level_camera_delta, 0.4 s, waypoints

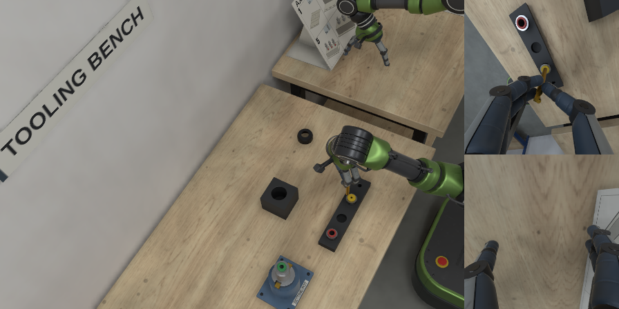R 279 1308 1228, 0 100 0, -84 0 54, 126, tips 0 -75 146, 12 74 147, -12 74 147. L 135 1201 681, 12 99 -9, -42 13 90, 0, tips 0 8 146, 12 -6 146, -12 -12 148. Base. Camera 1373, -13 83 54, 99 15 0

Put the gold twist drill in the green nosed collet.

R500500500 L386433363500478500500t500497498i500499500m500506498 B500500500
